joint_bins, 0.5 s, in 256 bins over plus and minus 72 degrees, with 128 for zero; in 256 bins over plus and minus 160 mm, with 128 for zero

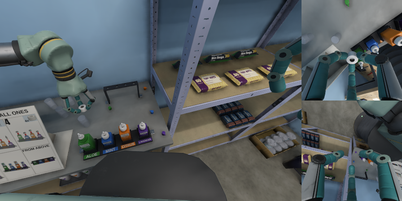R joints -29 130 89 124 -79 131 119, 228 -219 1315, 0 0 -100, -8 100 0, 45, tips 0 -31 147, 26 15 146, -26 15 146. L joints 115 57 -115 119 -109 105 -57, 394 302 1047, -11 5 -99, 15 -99 -6, 23, tips 0 22 145, 17 -10 144, -16 -9 144. Torso joints 413. Base. Camera 103 4 1444, 65 2 -76, 4 -100 0

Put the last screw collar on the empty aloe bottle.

128 128 128 128 128 128 128 81 128 128 128 128 128 128 128 128 128 128 128 128 128 128 128 128 15 128 128 128 128 128 128 128 128 128 128 128 128 141
